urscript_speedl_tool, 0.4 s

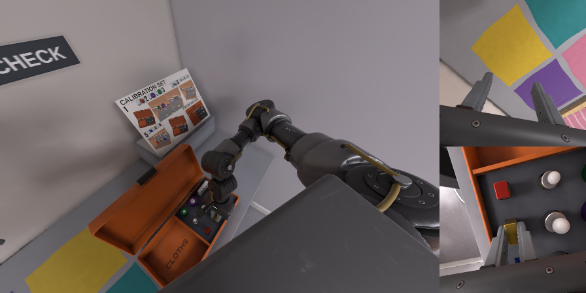R -15 639 189, -12 98 -17, -83 0 55, 15. L -506 388 27, 0 100 0, 2 0 -100, 58. Base. Head -30 48. Camera 709, 0 74 67, 100 0 0

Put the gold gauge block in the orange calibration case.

speedl(in_tool([-0.001, -0.002, 0.000, 0.00, 0.00, 0.00]), a=5) # right
rq_move(190) # right
speedl(in_tool([0.000, 0.000, 0.000, 0.00, 0.00, 0.00]), a=5) # left
rq_move(120) # left
set_base([0.000, 0.000, 0.000])
set_head([0.00, 0.00])
